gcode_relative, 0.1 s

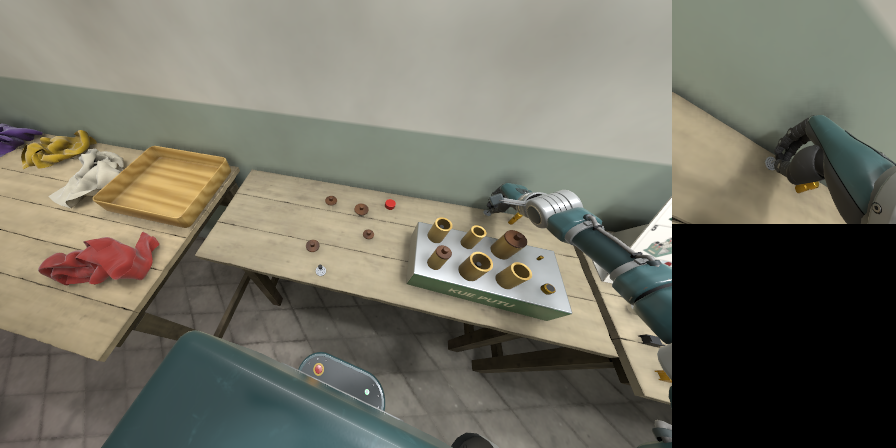R 722 -281 59, 20 2 -98, 97 11 20, 2, tips 14 39 124, 24 58 126, 6 52 125, -10 41 58, -21 41 52. Base. Camera 122 22 619, 53 21 -82, 36 -93 0

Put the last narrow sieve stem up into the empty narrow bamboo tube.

G91 G1 X-14.5 Y5.7 Z15.2 A-0.2 B0.6 C0.2 S0.0
M100 (middle) 1.0 0.5 -0.3
M100 (little) -1.1 1.6 -1.6
